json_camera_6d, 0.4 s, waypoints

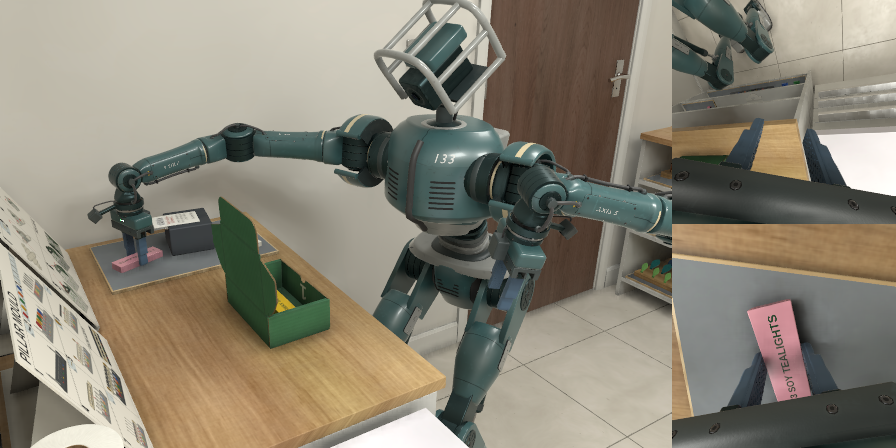R -494 82 1579, 1 92 40, -76 -25 60, 41. L 286 119 1110, -18 83 53, 7 55 -83, 48. Base. Camera 709, -1 -92 -39
{"right": {"position": [-0.494, 0.082, 1.579], "rotation": [-0.648, 0.310, -0.696, -0.762, -0.247, 0.599], "gripper": 0.041}, "left": {"position": [0.286, 0.119, 1.110], "rotation": [0.982, 0.111, 0.155, 0.069, 0.550, -0.832], "gripper": 0.048}, "base": [0.000, 0.000, 0.000]}

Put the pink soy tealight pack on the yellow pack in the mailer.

{"right": {"position": [-0.493, 0.073, 1.571], "rotation": [-0.654, 0.307, -0.691, -0.756, -0.249, 0.605], "gripper": 0.038}, "left": {"position": [0.286, 0.120, 1.111], "rotation": [0.982, 0.111, 0.154, 0.069, 0.550, -0.832], "gripper": 0.048}, "base": [0.000, 0.000, 0.000]}
